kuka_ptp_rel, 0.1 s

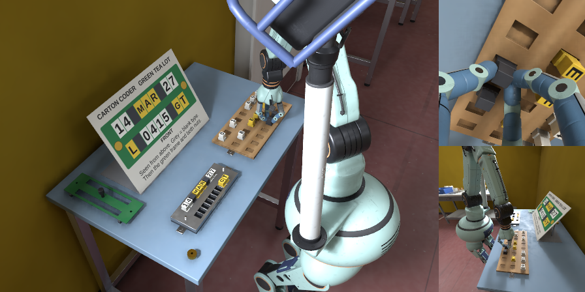R joints 25 22 128 8 24 -45, 326 -163 38, 0 0 -100, 98 21 0, 11, tips 0 -25 148, 6 5 146, -7 5 146. Torso joints 283. Base. Camera -329 809 1049, 48 -52 -71, -74 -68 0

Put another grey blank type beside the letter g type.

GRIP(0.0)
SET_index({index_x -0.1, index_y -1.0, index_z -0.5})
